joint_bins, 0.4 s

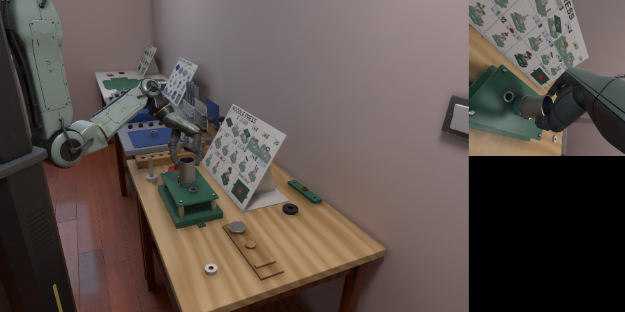R joints 9 -7 116 -41 -97 29, 397 -187 927, -38 -20 -90, 55 -84 -4, 31, tips 20 20 149, 19 88 150, 8 54 76, -13 51 67. Torso joints 765. Base. Camera -500 -677 1397, 86 31 -40, 35 -94 3

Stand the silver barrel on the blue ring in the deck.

128 127 124 128 131 131 36 128 128 128 128 128 128 128 128 128 128 128 128 128 128 128 128
